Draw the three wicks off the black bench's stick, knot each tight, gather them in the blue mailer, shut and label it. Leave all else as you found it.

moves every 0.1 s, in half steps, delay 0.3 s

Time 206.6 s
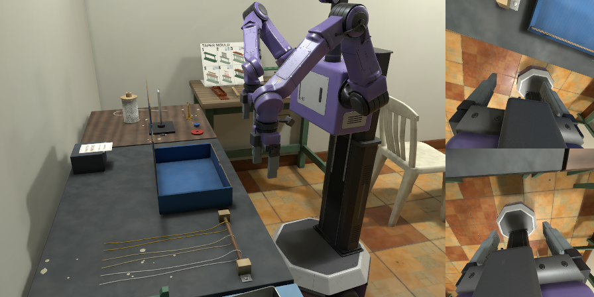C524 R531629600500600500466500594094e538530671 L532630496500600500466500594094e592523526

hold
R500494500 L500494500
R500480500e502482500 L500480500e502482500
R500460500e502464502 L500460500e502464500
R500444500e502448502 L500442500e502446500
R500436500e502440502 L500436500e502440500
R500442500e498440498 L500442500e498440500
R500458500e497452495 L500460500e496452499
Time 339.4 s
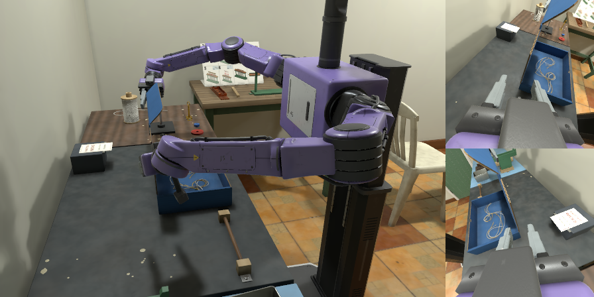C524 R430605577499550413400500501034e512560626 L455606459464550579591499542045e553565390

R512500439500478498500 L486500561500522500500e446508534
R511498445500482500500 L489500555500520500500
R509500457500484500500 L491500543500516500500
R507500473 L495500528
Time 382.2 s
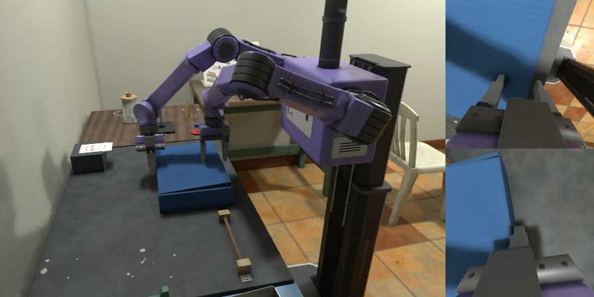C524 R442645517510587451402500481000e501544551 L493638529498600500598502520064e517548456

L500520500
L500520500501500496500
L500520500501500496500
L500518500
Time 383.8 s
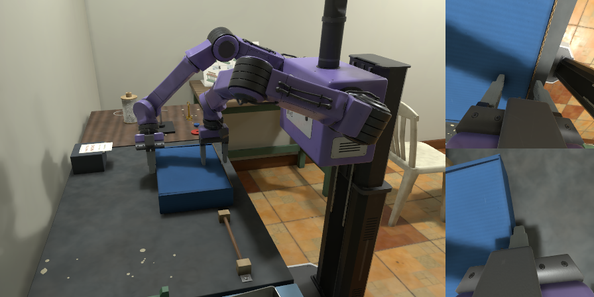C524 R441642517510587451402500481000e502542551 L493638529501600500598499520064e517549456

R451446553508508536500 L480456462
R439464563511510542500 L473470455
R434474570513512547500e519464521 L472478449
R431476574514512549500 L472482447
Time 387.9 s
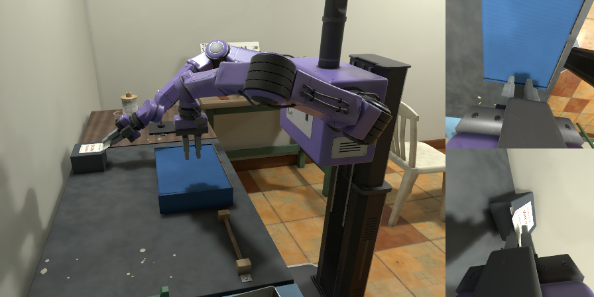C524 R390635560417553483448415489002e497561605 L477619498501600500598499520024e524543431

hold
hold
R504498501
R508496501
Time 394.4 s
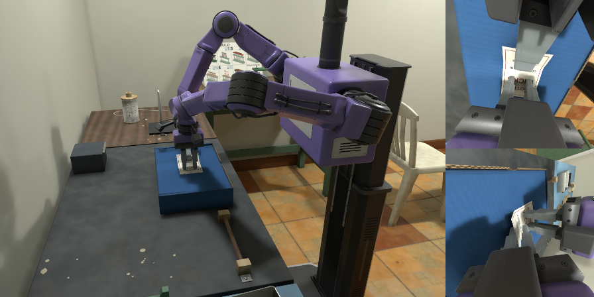C524 R470637532515561422512421440013e504532586 L472640520500600501598500520024e515557453

R495482519498500498500 L500510498
R493474527498502498500
R488466535500508498500
R486460536500514500500
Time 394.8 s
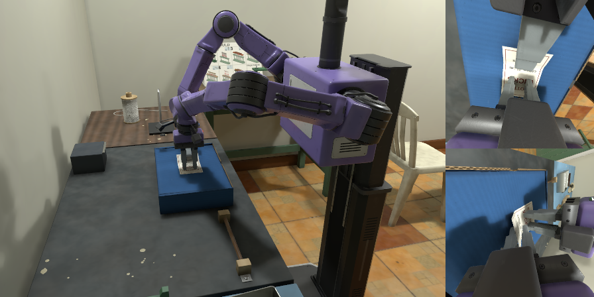C524 R470636533515561422512420441013e504532587 L472640520500600500598500520024e515557453

R484460534500516500500
R486464526500516500500
hold
hold
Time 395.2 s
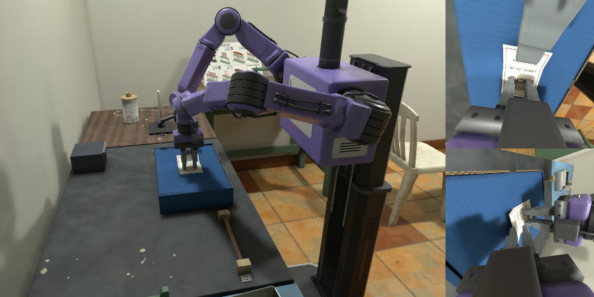C524 R468631538512560421509420440013e508528589 L472640520500600500598500520024e515557453

L500512498
hold
R498500500
L500510498
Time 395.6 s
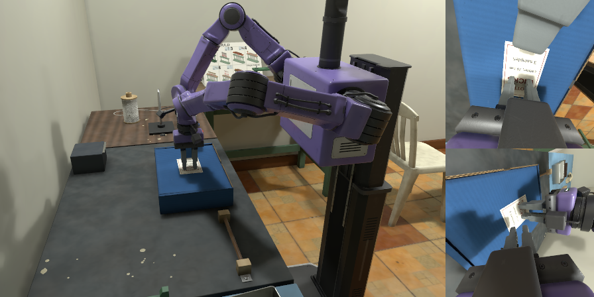C524 R467628541508560421506420440013e510526590 L472640520500600500598500520024e515557453

hold
hold
R496502499
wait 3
L500506498
R498500502500502500500 L500500498
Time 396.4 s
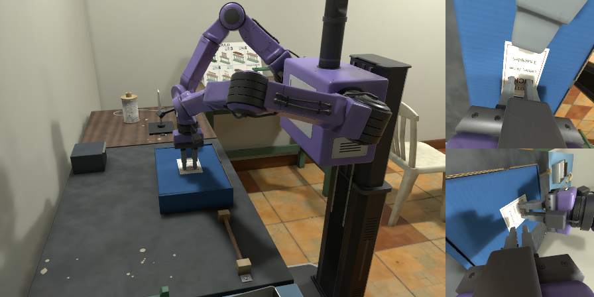C524 R467628541508560421506420440013e510526590 L472640520500600500598500520024e515557454

R496498501500504500500 L500492502
R491492503500508500500 L499486508
R483478503500520500500 L495486528
R475464506500532500500 L493488545
R468454509500540500500 L492498549
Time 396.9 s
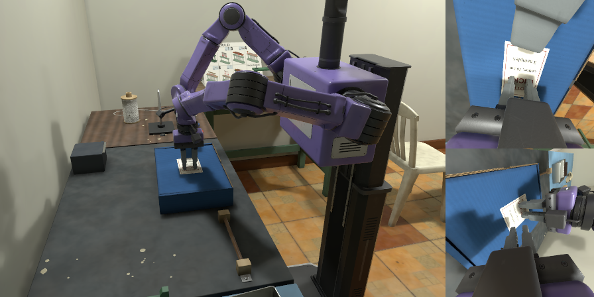C524 R466628541507560421505420440013e510525590 L472640520501600500598499519024e515557454

R465450513500544500500 L493506541
R468452511500540500500 L495514528
R472458508500534500500 L497518516
R481470505500524500500 L497520508
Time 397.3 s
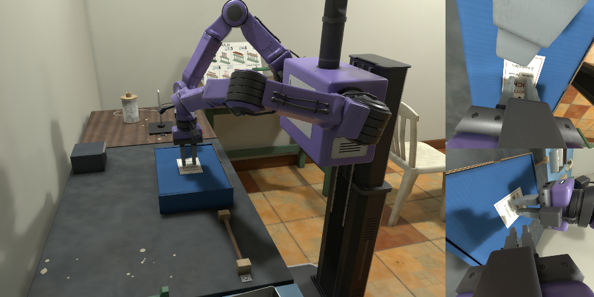C524 R463623542495561421496420440013e515521590 L471638526501600500598499519024e515558460

R489482502 L499518504
L500518502
hold
hold
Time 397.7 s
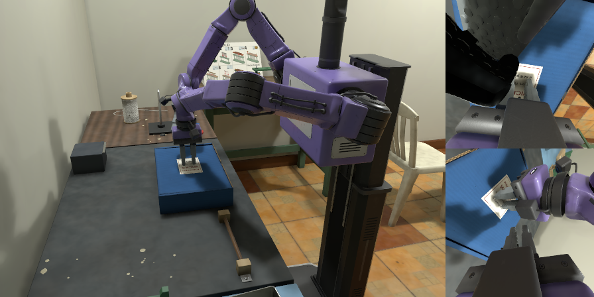C524 R459616543481561423486420441013e520516588 L471640528501600500598499519024e515559463

R496502501
hold
hold
hold
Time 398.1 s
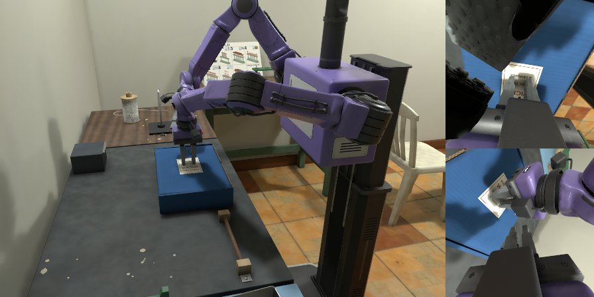C524 R459616543480561423485420441013e520516588 L471640528500600500598500520024e515559463

hold
R495504503
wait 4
R491492503500506500540 L499508504
R485480506500512500540 L499496504e499506496
R479462507500522500540 L500474498
R474448510500530500516 L504450487
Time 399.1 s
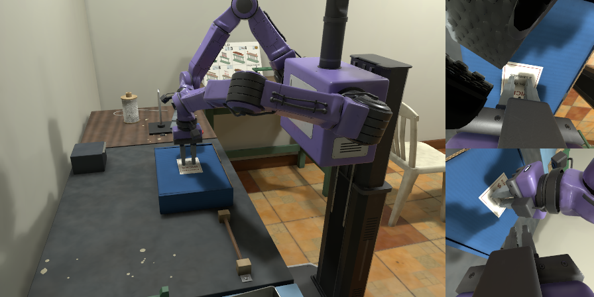C524 R459616543480561423485420441013e520516588 L471640528500600500598500520024e515559463

R476444508500530500500 L515428460
R483448505500528500500 L527418432
R485458504500522500500 L538418407e523432398
R487468504500518500500 L543420389e533432384
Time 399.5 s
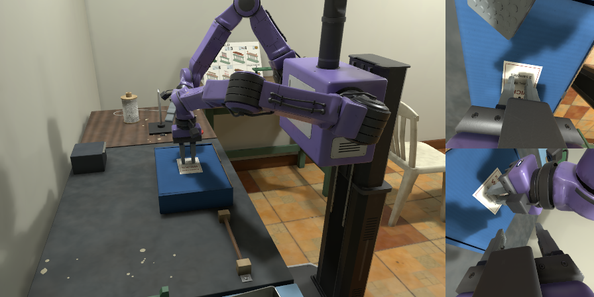C524 R455611545472561426478420443065e526512586 L470637528501600500598499519024e515556460

R487474504500514500500e523488494 L546420380e543438375
R489476504500514500500e523490496 L547420374498500498500e553442377
R491476505500512502500e521490495 L549422376e560448382
R493476505500512500500 L545426384e564456393
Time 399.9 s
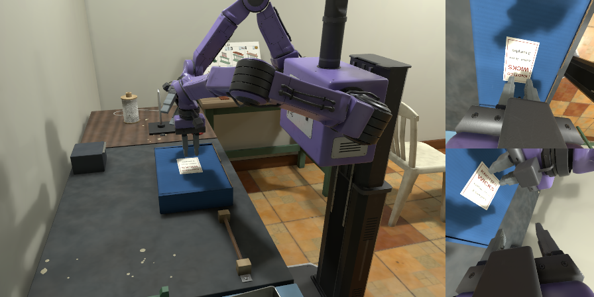C524 R453604545463561429472420446065e531509583 L476624515500600500598500519024e519546444

R495482503500510500500 L538440403e557468412
R495486503 L528454426
R498492502500504500500 L518474454
L510486477
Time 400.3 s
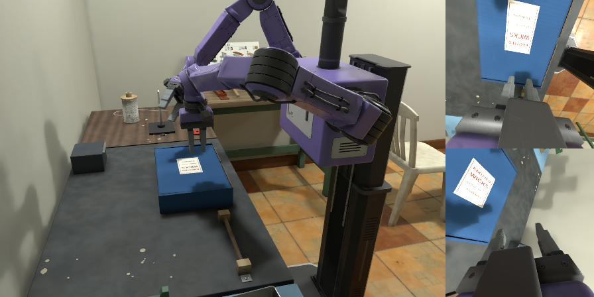C524 R452601546459560432469420448065e534508582 L483613497500600500598499519024e528539427

hold
hold
hold
hold
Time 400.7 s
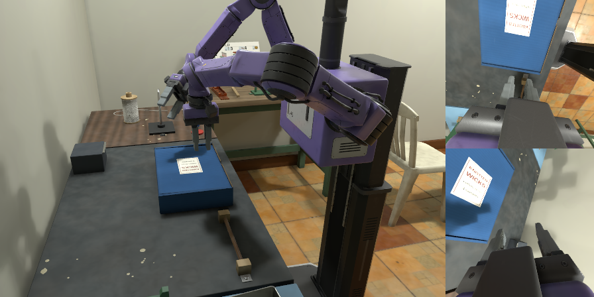C524 R451599546457560433467420449065e535507581 L485608490501600500598499519024e532537422

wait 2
R502500498
R504498499
hold
R502498498
hold
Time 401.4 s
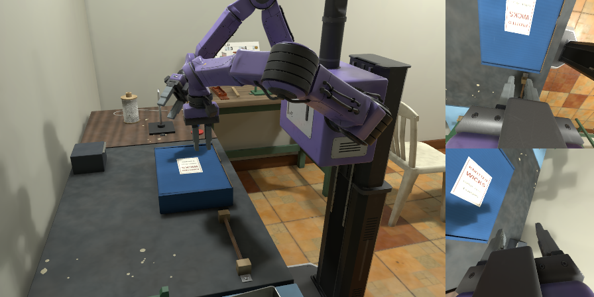C524 R451599546457560433467420449065e535507581 L485608490501600500598499519024e532537422

hold
hold
hold
hold
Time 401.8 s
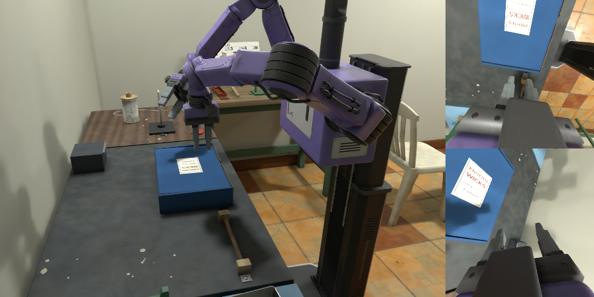C524 R452599546457560433467420449065e535507581 L485608489501600500598499519024e532537422

hold
hold
hold
hold
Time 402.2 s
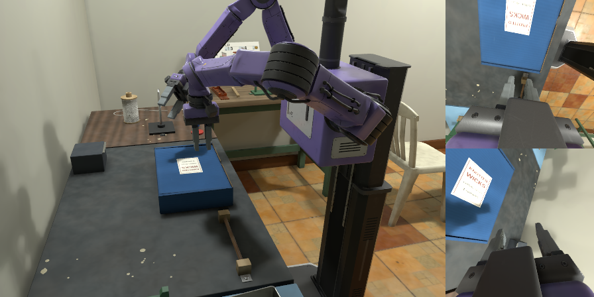C524 R452599546457560433467420449065e535507581 L485608489501600500598499519024e532537422

hold
hold
hold
hold
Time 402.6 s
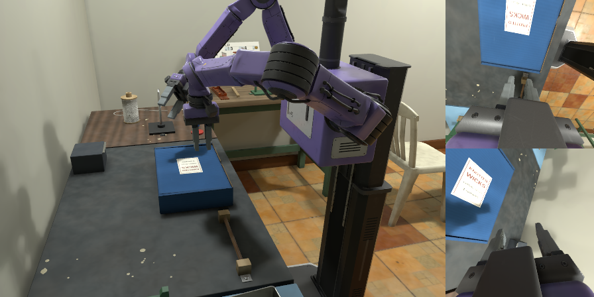C524 R452599546457560433467420449065e535507581 L485608489501600500598499519024e532537422

done
